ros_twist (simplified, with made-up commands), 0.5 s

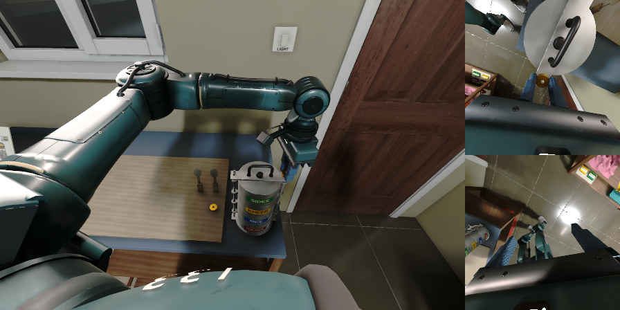R 281 -381 379, 0 1 -100, -48 -88 -1, 110. L 464 27 247, 0 0 -100, 85 52 0, 25. Base. Head 23 43. Camera 106 32 613, 67 29 -68, 39 -92 0

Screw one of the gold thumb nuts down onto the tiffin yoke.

right_twist: {linear: {x: 0.000, y: 0.000, z: 0.000}, angular: {x: 0.00, y: 0.00, z: 0.00}}
right_gripper: {position: 0.110}
left_twist: {linear: {x: 0.000, y: 0.000, z: -0.001}, angular: {x: 0.00, y: 0.00, z: -0.02}}
left_gripper: {position: 0.040}
cmd_vel: {linear: {x: 0.000, y: 0.000}, angular: {z: 0.000}}
head: {pan: 0.00, tilt: 0.00}
